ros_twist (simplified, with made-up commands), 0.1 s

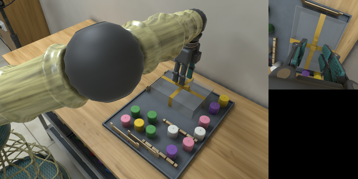R 832 -353 118, -1 1 -100, 98 21 -1, 44. Base. Camera 307 -779 675, 40 60 -69, 81 -58 -3

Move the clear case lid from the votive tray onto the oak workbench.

twist: {linear: {x: 0.003, y: -0.007, z: -0.012}, angular: {x: 0.00, y: 0.00, z: 0.00}}
gripper: {position: 0.044}
cmd_vel: {linear: {x: 0.000, y: 0.000}, angular: {z: 0.00}}
